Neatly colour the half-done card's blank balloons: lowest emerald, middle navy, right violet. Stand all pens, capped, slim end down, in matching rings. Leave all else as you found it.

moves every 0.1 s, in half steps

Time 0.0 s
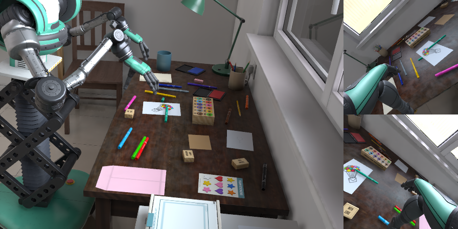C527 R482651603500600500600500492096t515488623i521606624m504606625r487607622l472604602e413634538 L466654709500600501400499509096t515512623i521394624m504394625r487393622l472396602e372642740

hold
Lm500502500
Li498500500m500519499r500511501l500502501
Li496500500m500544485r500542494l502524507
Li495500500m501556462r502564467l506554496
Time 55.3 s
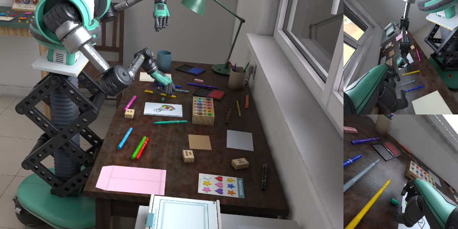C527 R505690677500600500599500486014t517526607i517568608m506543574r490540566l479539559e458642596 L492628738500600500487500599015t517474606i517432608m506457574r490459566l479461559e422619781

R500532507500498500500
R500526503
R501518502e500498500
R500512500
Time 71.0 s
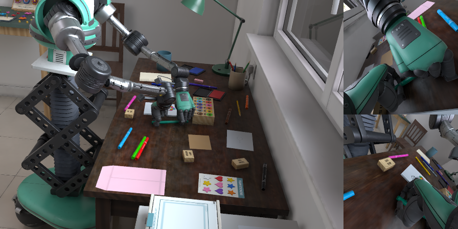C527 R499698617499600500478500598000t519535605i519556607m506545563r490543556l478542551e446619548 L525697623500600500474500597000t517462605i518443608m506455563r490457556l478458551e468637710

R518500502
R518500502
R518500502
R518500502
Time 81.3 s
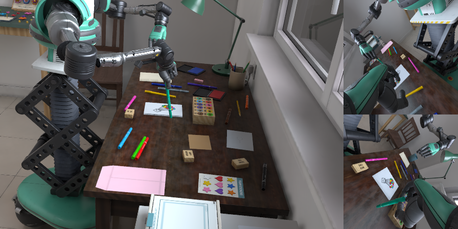C527 R510654619533594506481500598003t517533606i518559608m507543572r490541564l479540557e438604539 L490647703501600500522500598014t517474606i517432608m506457574r490460566l478461560e437614779

hold
hold
hold
hold
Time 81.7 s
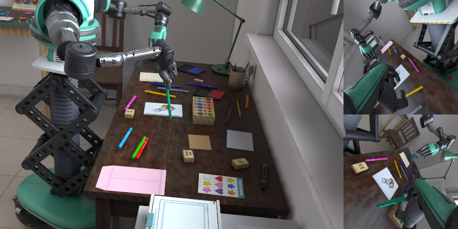C527 R510654619533594506481500598003t517533606i518559608m507543572r490541564l479540557e438604539 L490647703500600500522500598014t517474606i517432608m506457574r490460566l478461560e437614779

hold
hold
hold
hold
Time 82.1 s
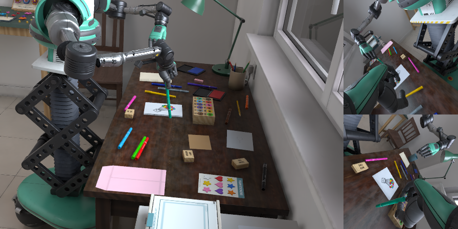C527 R510654619533594506481500598003t517533606i518559608m507543572r490541564l479540557e438604539 L490647703501600500522500598014t517474606i517432608m506457574r490460566l478461560e437614779

R500486500
R503468500t501503499i501496498
R513446505504506502500t501506498i501494497m500500498r500500499l500500499
R529432513507512507500t501509496i502491495m500500497r500500497l500500498
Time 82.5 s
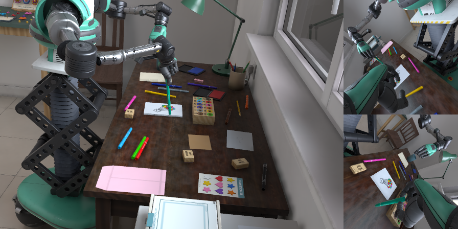C527 R510649619533594506482499598002t518534606i519558607m507543572r490541563l479540557e439603539 L490647703501600500522500598014t517474606i517432608m506457574r490460566l478461560e437614779

R549430531507516510500t501509496
R562436552507518510500m500500497r500500497l501501498e570492539
R568446567506516508500t501509496i501492496m500500497r500501497l501501498e580490551
R570452573505514507500m500500497l500501498
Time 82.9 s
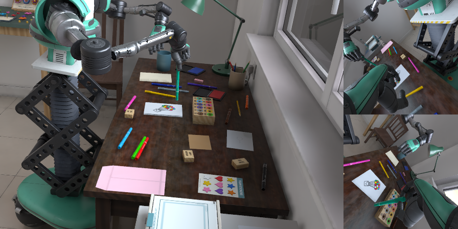C527 R522636629527596508494494600001t518535606i519558607m507543568r490541560l479540555e451601546 L490647703501600500522500598014t517474606i517432608m506457574r490460566l478461560e437614779

R569460579503514508500m500500497r500501497l500500498
R568464582502514506500
R566470586502512503500m500501497r500501498l500501498
R566474586502512503500
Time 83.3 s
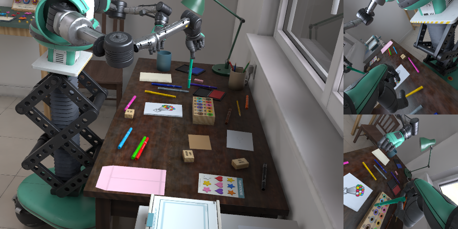C527 R535629645523597507503492600001t518535606i518558607m507544565r490542557l478541552e467599561 L490647703501600500522500598014t517474606i517432608m506457574r490460566l478461560e438614779

R564482587501514504500e557476590
R561490589500516503500
R550508587498520501500
R537528576498520501500
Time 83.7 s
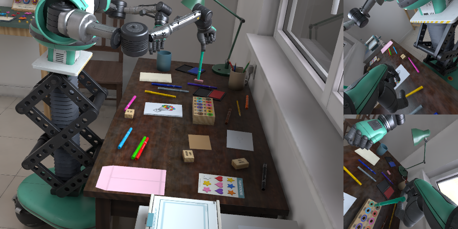C527 R547627663520598504514493599001t518535606i518558607m507544563r490543557l478542551e477595580 L490647703501600500522500598014t517474606i517432608m506457574r490460566l478461560e437614779

R519540548497516500500
R506544518
R500540500
R499530496
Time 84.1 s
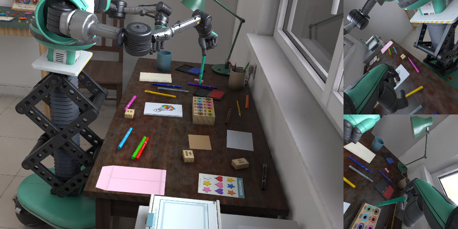C527 R549635669520598501521494598001t518535606i518558607m507544563r490543557l478542551e478598586 L490647703501600500522500598014t517474606i517432608m506457574r490460566l478461560e437614779

hold
hold
R498500501
hold
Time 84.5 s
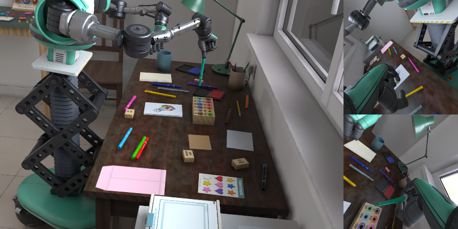C527 R549637669520598501521494598001t518535606i518558607m507544563r490543557l478542551e478599585 L490647703500600500522500598014t517474606i517432608m506457574r490460566l478461560e437614779

hold
hold
R498520494502502496500
R497538490501502492500e491516477
R496552488501500492500e491520477
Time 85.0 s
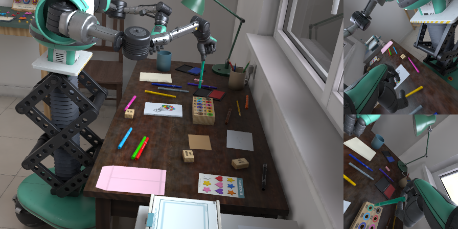C527 R549641668523597502522493597001t518535606i518558607m507544563r490543557l478542551e477601583 L490647703500600500522500598014t517474606i517432608m506457574r490460566l478461560e437614779

R497546492501500492500
R498540497
R500528500
R498516501
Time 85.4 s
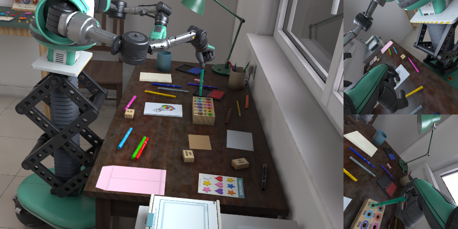C527 R549649667526596503522492597001t518535606i518558607m507544563r490543557l478542551e476604581 L490647703500600500522500598014t517474606i517432608m506457574r490460566l478461560e437614779

hold
hold
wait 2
R500500500
R502506499
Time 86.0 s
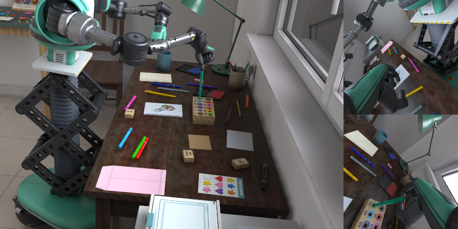C527 R549650667526596503522492597001t518535606i518558607m507544563r490543557l478542551e476605581 L490647703500600500522500598014t517474606i517432608m506457574r490460566l478461560e437614779

R502510499
R500512500
R500512500
R500512500
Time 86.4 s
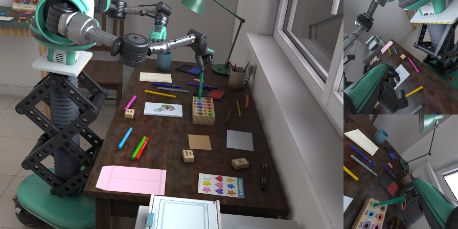C527 R549652667526596503522491597001t518535606i518558607m507544563r490543557l478542551e476606581 L490647703500600500522500598014t517474606i517432608m506457574r490460566l478461560e437614779

R500512500
R500512500
R500512500
R500510500
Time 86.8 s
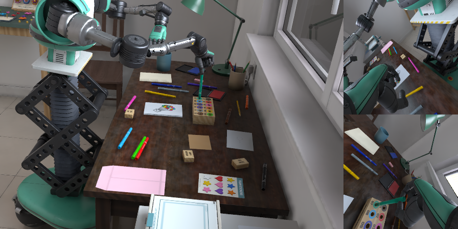C527 R549655667526597503522492597001t518535606i518558607m507544563r490543557l478542551e476607582 L490647703500600500522500598014t517474606i517432608m506457574r490460566l478461560e437614779

R500510500
R500510500
R499512498
R499512498
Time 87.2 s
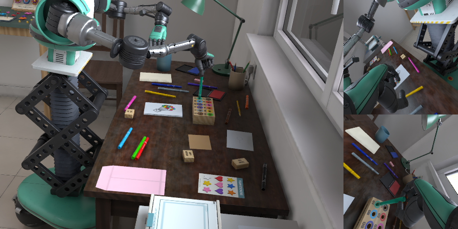C527 R549657667526596503522492597001t518535606i518558607m507544563r490543557l478542551e475608582 L490647703500600500522500598014t517474606i517432608m506457574r490460566l478461560e437614779

R500512500
R500510500
R500508500
R500508500
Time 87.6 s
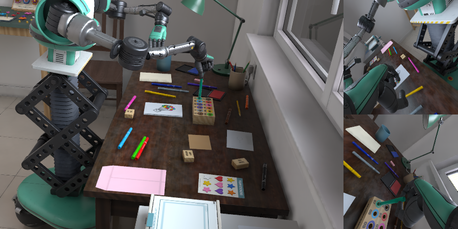C527 R549659667526596503522492597001t518535606i518558607m507544563r490543557l478542551e475609582 L490647703500600500522500598014t517474606i517432608m506457574r490460566l478461560e437614779

R500506500
hold
hold
Rt500507496i501493496m500501500r500501499
Rt500503499i501497499
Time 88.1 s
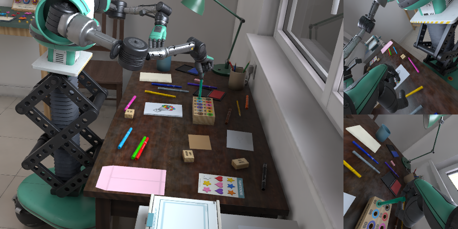C527 R549660667526596503522492597001t518535606i518558607m507545563r490543556l478542551e475610582 L490647703500600500522500598014t517474606i517432608m506457574r490460566l478461560e437614779

Rt500499500i500501500m500499500r500499500
Rm500499500r500499501
Rt500498500i499502500
Rt500497500i499502500
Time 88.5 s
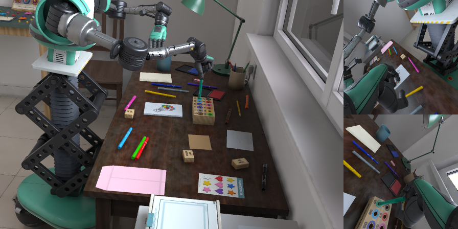C527 R549660667526596503522492597004t517533606i518559608m507544563r490542557l478542551e475610582 L490647703500600500522500598014t517474606i517432608m506457574r490460566l478461560e437614779

Rt500495501i499504500
Rt500497500i499504500m500500501r500500501l500500501
Ri500503500m500499506r500500503l501498503
Rr500499504l500499502
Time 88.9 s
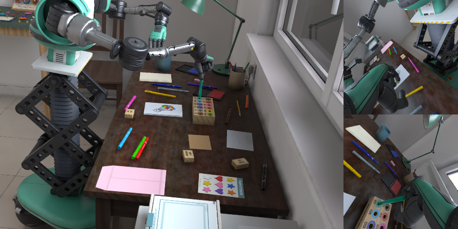C527 R549660667526596503522492597010t517529606i518564608m507544565r490542558l478541552e475610582 L490647703500600500522500598014t517474606i517432608m506457574r490460566l478461560e437614779

Rm500500506l501498505
Rm499500506r500497504l500499503
Rr500498504l500500503
Rl500500502
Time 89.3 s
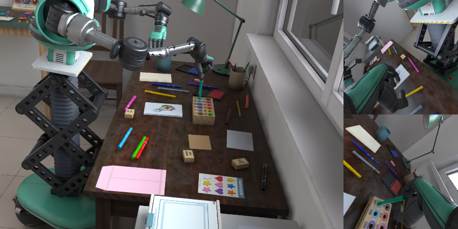C527 R549660667526596503522492597009t517529606i518564608m506543573r490539563l478540557e475610582 L490647703500600500522500598014t517474606i517432608m506457574r490460566l478461560e437614779

hold
R498498501m500501501r500501501l500500502 L500500500
R498484501r500501501 L509510506
R500464500r500501501 L522526514500498500500
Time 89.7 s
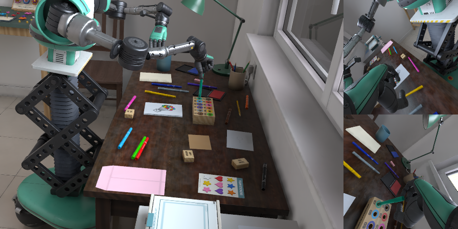C527 R549659667526596503522492597010t517529606i518564608m506543574r490540565l478540559e475609582 L491647703501600500522500598014t517474606i517432608m506457574r490460566l478461560e438615779

R502452499l501499501 L541544527500496500500
R499452498r500500501e505472494 L557558538500494500500
R491454494505496511500 L565564542500494500500
R481458484515492524500t500499500i500502500 L567564543500494500500
